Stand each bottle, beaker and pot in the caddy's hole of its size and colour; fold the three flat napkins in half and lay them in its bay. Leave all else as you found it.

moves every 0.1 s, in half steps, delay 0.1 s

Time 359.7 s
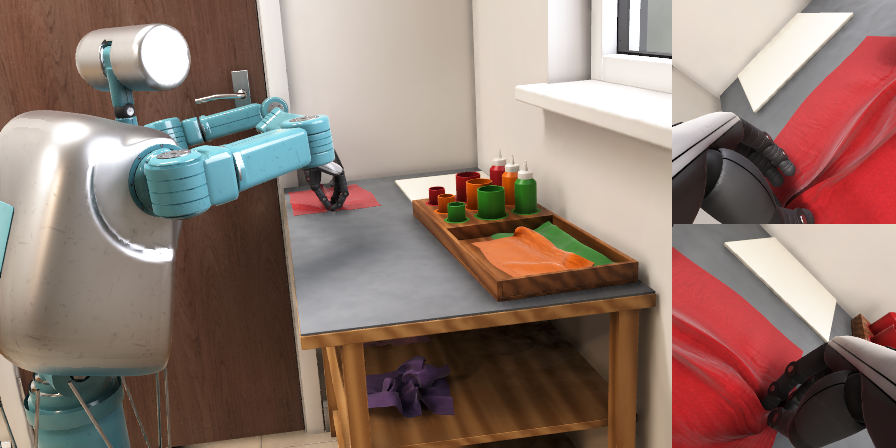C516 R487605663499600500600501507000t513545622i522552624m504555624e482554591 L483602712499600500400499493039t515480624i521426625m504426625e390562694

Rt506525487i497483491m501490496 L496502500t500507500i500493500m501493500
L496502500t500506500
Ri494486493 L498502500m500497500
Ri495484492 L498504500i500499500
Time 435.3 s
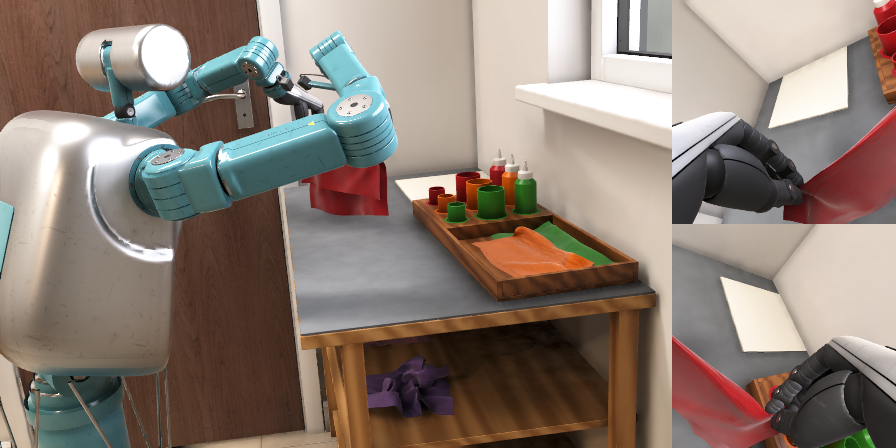C516 R514565614499600500572500569000t511546621i521551624m504556625e507541528 L481565648500600501428501431000t515455625i523446625m504449626e408534677

hold
hold
hold
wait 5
B500500498
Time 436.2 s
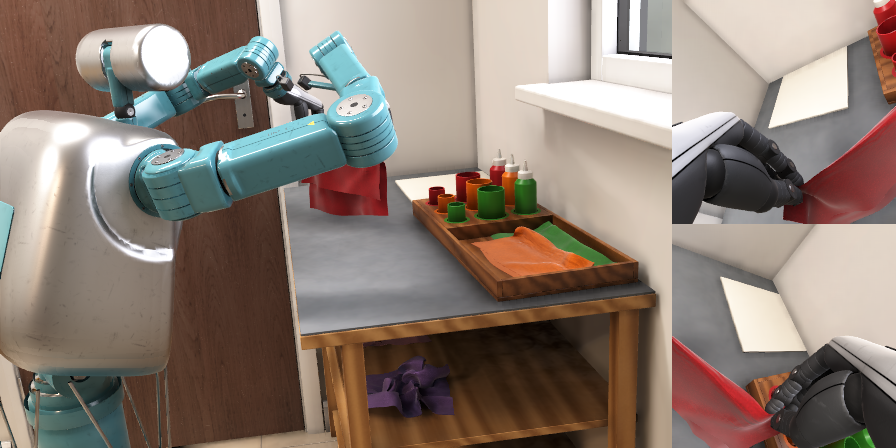C516 R514565614499600500572500569000t511546621i521551624m504556625e507541528 L481565648500600501428501431000t515455625i523446625m504449626e408534677

B502499490
B504498478
B506497465
B507496453
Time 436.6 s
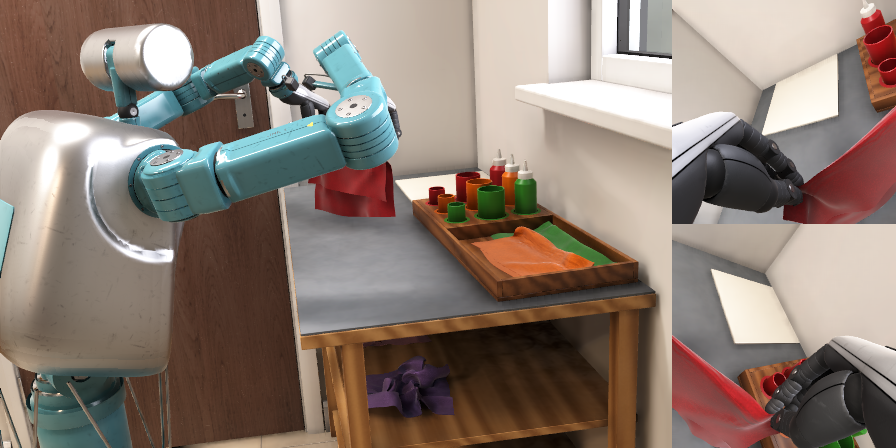C516 R519565605500600500577500564000t511546621i521551624m504556625e506541520 L488565641501600501424501436000t515455625i523446625m504449626e417534675

B509495443
B510495435
B511494430
B512494428
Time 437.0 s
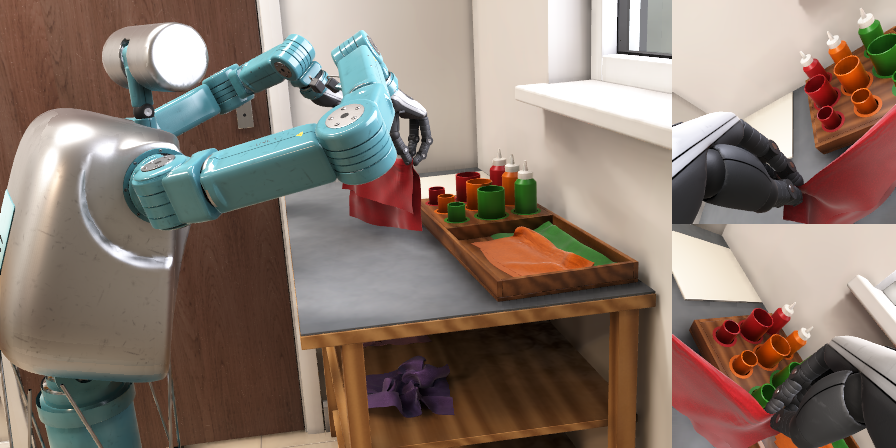C516 R530565574500600500588500548000t511546622i521551624m504556625e502541493 L507565616500600500412501452000t515455625i523446625m504448626e444534663

B512494427
B511494429
B510494434
Ri498482491 B510495440
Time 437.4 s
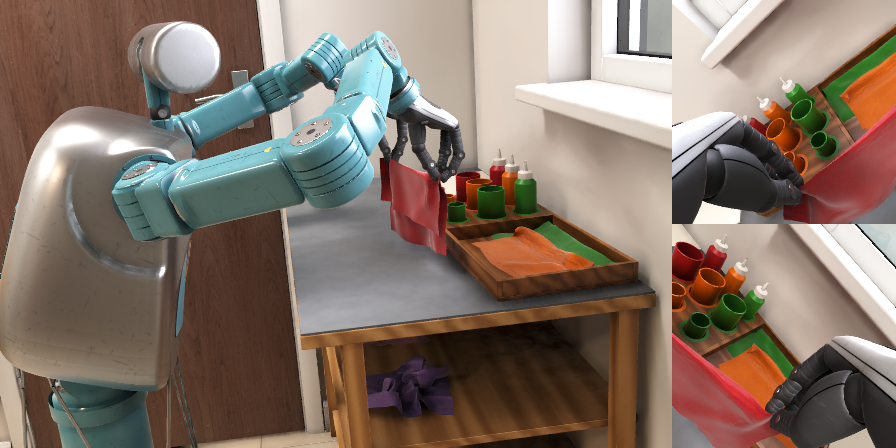C516 R536565538500600501596500528000t512545622i521552624m504556625e490541466 L523565584501600501404501472000t514455625i523446625m504448626e472534643

R500500502498500500500 B508496449
B506497460
Rt507526487m501488494 B505498471
B503499484
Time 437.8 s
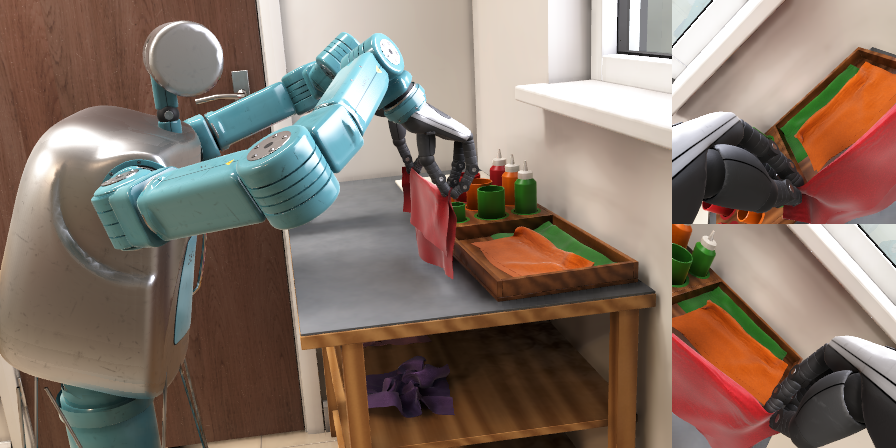C516 R536565517500600500599500515000t512545622i522552624m504556625e481541451 L529565564501600501401501485000t514455625i523446625m504448626e486534629

hold
Rt507526486
hold
hold
